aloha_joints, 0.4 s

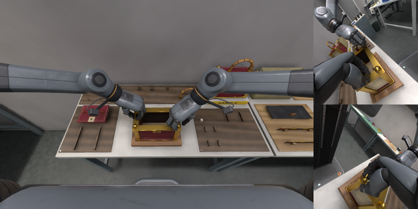R joints 77 79 -99 119 -53 47 98, 353 -93 929, 0 1 -100, -38 92 1, 23, tips 16 27 123, 25 66 124, 6 67 125, -13 41 65. L joints 90 79 -114 120 -49 30 112, 393 87 927, 0 0 -100, 0 100 0, 0, tips 17 -37 123, 24 -52 124, 6 -53 124, -14 -43 56. Torso joints 661. Base. Head 0 55. Camera 121 0 1405, 57 0 -82, 0 -100 0
[1.575, 1.373, -1.992, 2.093, -0.856, 0.515, 1.961, 0.00, 0.017, -0.037, 0.123, 0.024, -0.052, 0.124, 0.006, -0.053, 0.124, -0.014, -0.043, 0.056, 1.350, 1.371, -1.721, 2.085, -0.916, 0.819, 1.714, 0.24, 0.016, 0.027, 0.123, 0.025, 0.066, 0.124, 0.006, 0.067, 0.125, -0.013, 0.041, 0.065, 0.661, 0.000, 0.000, 0.000, -0.001, 0.960]

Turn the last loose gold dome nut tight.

[1.566, 1.366, -1.995, 2.084, -0.856, 0.509, 1.959, 0.00, 0.025, -0.074, 0.103, 0.022, -0.032, 0.113, 0.006, -0.035, 0.114, -0.013, -0.043, 0.056, 1.352, 1.373, -1.727, 2.092, -0.928, 0.801, 1.742, 0.13, 0.017, 0.033, 0.123, 0.025, 0.065, 0.125, 0.006, 0.058, 0.125, -0.013, 0.041, 0.067, 0.660, 0.000, 0.000, 0.000, 0.001, 0.960]
